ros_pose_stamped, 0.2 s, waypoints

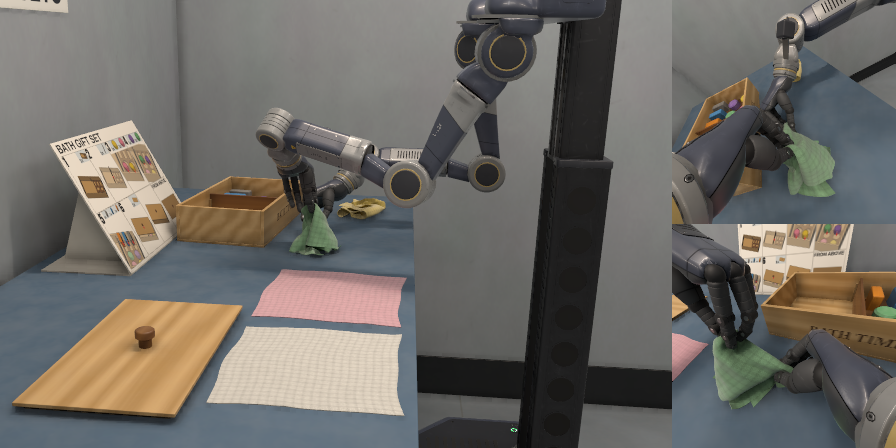R 461 -61 36, -1 69 -73, 100 1 0, 0, tips 15 40 125, 22 50 126, 5 49 125, -13 47 122, -28 49 109. L 463 9 102, -22 -7 -97, -1 100 -7, 0, tips 15 -40 124, 22 -51 126, 4 -52 125, -12 -47 122, -28 -49 109. Base. Camera 262 1563 475, 9 -96 -26, -100 -10 2
right_pose: {position: {x: 0.4609, y: -0.0609, z: 0.0360}, orientation: {x: -0.653, y: -0.661, z: -0.259, w: 0.263}}
right_gripper: {position: 0.0000}
right_thumb: {thumb_x: 0.0154, thumb_y: 0.0396, thumb_z: 0.1249}
right_index: {index_x: 0.0216, index_y: 0.0503, index_z: 0.1256}
right_middle: {middle_x: 0.0045, middle_y: 0.0486, middle_z: 0.1246}
right_ring: {ring_x: -0.0128, ring_y: 0.0471, ring_z: 0.1218}
right_little: {little_x: -0.0277, little_y: 0.0488, little_z: 0.1093}
left_pose: {position: {x: 0.4629, y: 0.0091, z: 0.1025}, orientation: {x: 0.002, y: -0.993, z: 0.036, w: 0.111}}
left_gripper: {position: 0.0000}
left_thumb: {thumb_x: 0.0150, thumb_y: -0.0400, thumb_z: 0.1242}
left_index: {index_x: 0.0219, index_y: -0.0514, index_z: 0.1260}
left_middle: {middle_x: 0.0042, middle_y: -0.0520, middle_z: 0.1251}
left_ring: {ring_x: -0.0123, ring_y: -0.0472, ring_z: 0.1219}
left_little: {little_x: -0.0276, little_y: -0.0493, little_z: 0.1091}
base: {forward: 0.0000, left: 0.0000, turn_left: 0.000}

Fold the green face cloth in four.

right_pose: {position: {x: 0.4615, y: -0.0724, z: 0.0347}, orientation: {x: -0.660, y: -0.668, z: -0.241, w: 0.244}}
right_thumb: {thumb_x: 0.0203, thumb_y: 0.0764, thumb_z: 0.1055}
right_index: {index_x: 0.0184, index_y: 0.0281, index_z: 0.1155}
right_middle: {middle_x: 0.0049, middle_y: 0.0404, middle_z: 0.1207}
right_ring: {ring_x: -0.0128, ring_y: 0.0477, ring_z: 0.1215}
right_little: {little_x: -0.0275, little_y: 0.0493, little_z: 0.1093}
left_pose: {position: {x: 0.4639, y: 0.0046, z: 0.0907}, orientation: {x: 0.002, y: -0.995, z: 0.034, w: 0.093}}
left_thumb: {thumb_x: 0.0200, thumb_y: -0.0750, thumb_z: 0.1053}
left_index: {index_x: 0.0185, index_y: -0.0291, index_z: 0.1153}
left_middle: {middle_x: 0.0048, middle_y: -0.0425, middle_z: 0.1202}
left_little: {little_x: -0.0276, little_y: -0.0492, little_z: 0.1091}
base: {forward: 0.0000, left: -0.0002, turn_left: 0.000}
